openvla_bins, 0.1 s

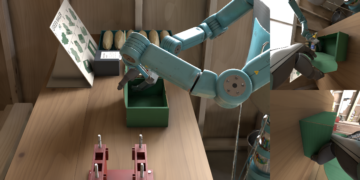R 0 -10 1533, -79 50 34, 0 56 -83, 4, tips 11 36 123, 18 55 125, 4 56 122. L -28 -28 1258, -45 63 63, -46 44 -77, 58, tips 15 -11 124, 21 -83 125, 4 -84 125. Base. Camera 772, 0 -88 -48

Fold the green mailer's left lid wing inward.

128 128 128 128 128 128 0 128 128 128 128 128 128 128 128 128 130 128 129 128 114 120 155 128 128 128 128 128 128 128 128 128 128 128 128
